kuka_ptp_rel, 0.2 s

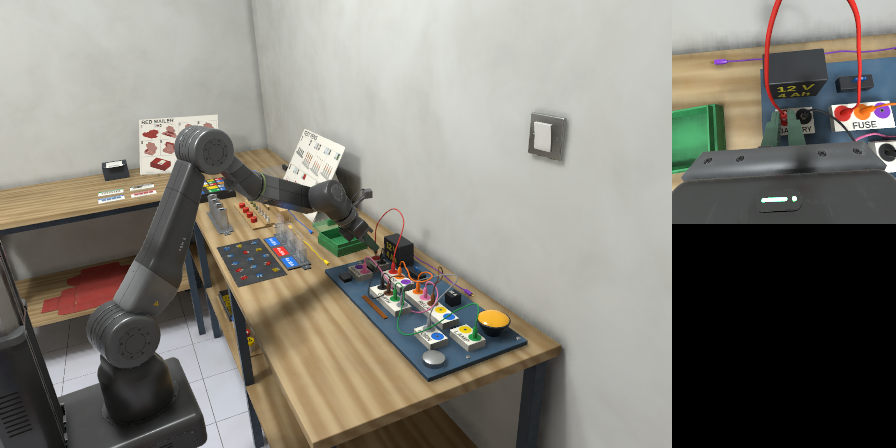R joints -15 44 73 -25 31 39, 758 82 873, 58 -6 -81, -10 -100 0, 10. Torso joints 314. Base. Camera 52 -1012 1483, 44 81 -38, 87 -49 -6

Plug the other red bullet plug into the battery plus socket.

PTP_REL {A1 0.06, A2 0.14, A3 0.00, A4 -0.05, A5 -0.15, A6 0.03}
GRIP(0.4)
